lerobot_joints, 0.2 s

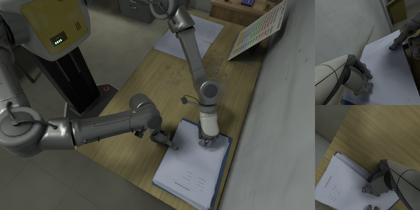R joints 76 39 -83 81 -120 59 61, 743 -91 50, 91 10 -41, -41 -4 -91, 0, tips 17 42 136, 18 58 136, 7 49 68, -11 47 60. L joints 95 20 -142 56 40 15 94, 821 15 28, 4 -4 -100, -71 70 -6, 8, tips 17 -38 134, 26 -63 136, 7 -63 135, -11 -44 72. Torso joints 640. Base. Camera 829 -322 761, -30 43 -85, 82 57 0
{"right_j1.pos": 76.2, "right_j2.pos": 39.0, "right_j3.pos": -82.6, "right_j4.pos": 81.2, "right_j5.pos": -120.1, "right_j6.pos": 59.0, "right_j7.pos": 61.4, "right_grip.pos": 0, "right_thumb_x.pos": 17.0, "right_thumb_y.pos": 42.1, "right_thumb_z.pos": 135.6, "right_index_x.pos": 17.7, "right_index_y.pos": 57.6, "right_index_z.pos": 136.2, "right_middle_x.pos": 7.0, "right_middle_y.pos": 48.8, "right_middle_z.pos": 67.6, "right_ring_x.pos": -10.8, "right_ring_y.pos": 46.7, "right_ring_z.pos": 60.3, "left_j1.pos": 94.6, "left_j2.pos": 20.5, "left_j3.pos": -142.5, "left_j4.pos": 56.0, "left_j5.pos": 39.7, "left_j6.pos": 14.8, "left_j7.pos": 93.9, "left_grip.pos": 8, "left_thumb_x.pos": 16.5, "left_thumb_y.pos": -38.4, "left_thumb_z.pos": 134.2, "left_index_x.pos": 25.7, "left_index_y.pos": -63.0, "left_index_z.pos": 135.6, "left_middle_x.pos": 6.8, "left_middle_y.pos": -63.0, "left_middle_z.pos": 135.3, "left_ring_x.pos": -10.9, "left_ring_y.pos": -43.6, "left_ring_z.pos": 71.5, "t1.pos": 639.6, "forward.pos": 0.0, "left.pos": 0.0, "turn_left.pos": 0.0}

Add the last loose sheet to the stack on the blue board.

{"right_j1.pos": 76.2, "right_j2.pos": 39.0, "right_j3.pos": -82.6, "right_j4.pos": 81.1, "right_j5.pos": -120.0, "right_j6.pos": 59.0, "right_j7.pos": 61.4, "right_grip.pos": 0, "right_thumb_x.pos": 17.5, "right_thumb_y.pos": 46.1, "right_thumb_z.pos": 132.6, "right_index_x.pos": 18.3, "right_index_y.pos": 55.6, "right_index_z.pos": 134.3, "right_middle_x.pos": 7.0, "right_middle_y.pos": 48.8, "right_middle_z.pos": 74.2, "right_ring_x.pos": -10.8, "right_ring_y.pos": 44.2, "right_ring_z.pos": 66.4, "left_j1.pos": 94.3, "left_j2.pos": 20.3, "left_j3.pos": -142.5, "left_j4.pos": 55.7, "left_j5.pos": 39.7, "left_j6.pos": 14.9, "left_j7.pos": 93.8, "left_grip.pos": 8, "left_thumb_x.pos": 16.3, "left_thumb_y.pos": -38.2, "left_thumb_z.pos": 134.2, "left_index_x.pos": 25.9, "left_index_y.pos": -63.1, "left_index_z.pos": 135.6, "left_middle_x.pos": 6.9, "left_middle_y.pos": -63.1, "left_middle_z.pos": 135.4, "left_ring_x.pos": -10.9, "left_ring_y.pos": -43.6, "left_ring_z.pos": 71.8, "t1.pos": 639.5, "forward.pos": 0.1, "left.pos": 0.1, "turn_left.pos": 0.0}
